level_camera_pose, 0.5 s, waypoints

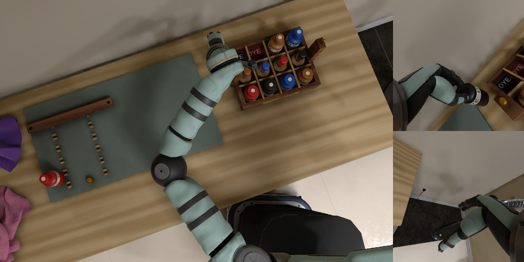R 762 926 94, 0 100 0, 31 0 95, 81, tips 13 -10 103, 18 89 104, 3 90 105. L 58 1011 356, 0 100 1, 24 1 -97, 20, tips 13 -23 105, 18 -55 105, 3 -56 106. Base. Camera 1978, 0 99 12, 100 0 0
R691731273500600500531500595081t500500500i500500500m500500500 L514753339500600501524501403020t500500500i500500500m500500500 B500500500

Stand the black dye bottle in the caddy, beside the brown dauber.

L536753344501600501523501403005t501492498i500505498m500503499
